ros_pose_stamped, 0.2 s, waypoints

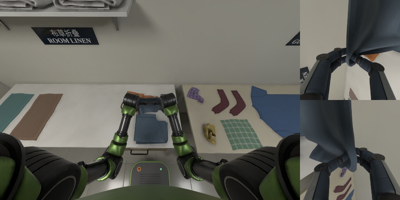R 586 -100 1131, 82 0 -57, 57 0 82, 4, tips 0 -10 142, 12 11 145, -12 12 145. L 586 103 1131, 82 0 -57, -57 0 -82, 0, tips 0 7 141, 12 -8 144, -12 -9 144. Base. Head 0 55. Camera 106 0 1802, 57 0 -82, 0 -100 0
right_pose: {position: {x: 0.5862, y: -0.0998, z: 1.1313}, orientation: {x: 0.627, y: 0.626, z: 0.328, w: 0.328}}
right_gripper: {position: 0.0040}
right_thumb: {thumb_x: 0.0000, thumb_y: -0.0096, thumb_z: 0.1415}
right_index: {index_x: 0.0115, index_y: 0.0111, index_z: 0.1449}
right_middle: {middle_x: -0.0115, middle_y: 0.0119, middle_z: 0.1453}
left_pose: {position: {x: 0.5858, y: 0.1032, z: 1.1312}, orientation: {x: -0.628, y: 0.625, z: -0.327, w: 0.328}}
left_gripper: {position: 0.0000}
left_thumb: {thumb_x: 0.0000, thumb_y: 0.0068, thumb_z: 0.1413}
left_index: {index_x: 0.0115, index_y: -0.0079, index_z: 0.1439}
left_middle: {middle_x: -0.0115, middle_y: -0.0087, middle_z: 0.1441}
base: {forward: 0.0000, left: 0.0000, turn_left: 0.000}
head: {pan: 0.001, tilt: 0.958}

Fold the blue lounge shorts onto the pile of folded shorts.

right_pose: {position: {x: 0.5898, y: -0.0998, z: 1.1272}, orientation: {x: 0.627, y: 0.625, z: 0.328, w: 0.328}}
right_gripper: {position: 0.0000}
right_thumb: {thumb_x: 0.0000, thumb_y: 0.0127, thumb_z: 0.1287}
right_index: {index_x: 0.0115, index_y: -0.0074, index_z: 0.1359}
right_middle: {middle_x: -0.0115, middle_y: -0.0078, middle_z: 0.1358}
left_pose: {position: {x: 0.5894, y: 0.1032, z: 1.1270}, orientation: {x: -0.628, y: 0.625, z: -0.328, w: 0.328}}
left_thumb: {thumb_x: 0.0000, thumb_y: -0.0134, thumb_z: 0.1296}
left_index: {index_x: 0.0115, index_y: 0.0088, index_z: 0.1356}
left_middle: {middle_x: -0.0115, middle_y: 0.0080, middle_z: 0.1359}
head: {pan: -0.002, tilt: 0.958}
